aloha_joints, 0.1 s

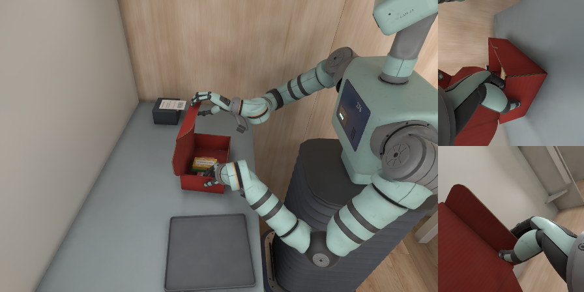R joints 41 30 -45 119 -13 -89 94, 547 -97 242, 87 -6 -50, 49 -4 87, 27, tips 13 20 105, 17 59 106, 4 59 105. L joints 26 15 -20 106 60 -81 -43, 503 58 49, 62 1 -79, -2 100 0, 4, tips 13 -30 104, 18 -45 105, 4 -47 105. Torso joints 291. Base. Camera 440 638 720, 3 -75 -66, -100 -6 2
[0.452, 0.257, -0.354, 1.849, 1.048, -1.419, -0.759, 0.05, 0.013, -0.030, 0.104, 0.018, -0.045, 0.105, 0.004, -0.047, 0.105, 0.715, 0.519, -0.786, 2.082, -0.228, -1.558, 1.632, 0.33, 0.013, 0.020, 0.105, 0.017, 0.059, 0.106, 0.004, 0.059, 0.105, 0.291, 0.000, 0.000, 0.000]

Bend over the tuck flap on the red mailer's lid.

[0.449, 0.256, -0.355, 1.845, 1.046, -1.415, -0.761, 0.00, 0.015, -0.038, 0.102, 0.017, -0.040, 0.103, 0.004, -0.044, 0.104, 0.718, 0.490, -0.700, 2.165, -0.035, -1.657, 1.517, 0.40, 0.013, 0.017, 0.105, 0.017, 0.062, 0.106, 0.004, 0.062, 0.105, 0.290, 0.000, 0.000, 0.000]
